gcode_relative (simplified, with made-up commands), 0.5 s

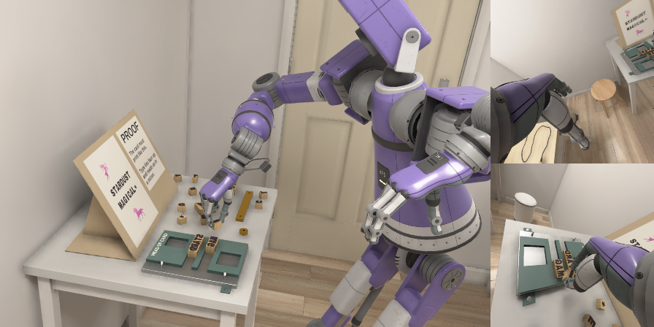R 413 -176 82, -1 0 -100, 92 40 -1, 9, tips 16 30 124, 15 64 125, 6 44 63, -10 42 57. L 269 359 363, 0 0 -100, -98 17 0, 96, tips 15 12 123, 21 -106 124, 4 -106 125, -13 -107 122. Base. Camera 746 893 747, -32 -86 -40, -94 32 8

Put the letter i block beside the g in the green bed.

T1 G91 G1 X25.9 Y47.6 Z-11.2 A0.3 B-0.1 C-41.3 S0.0
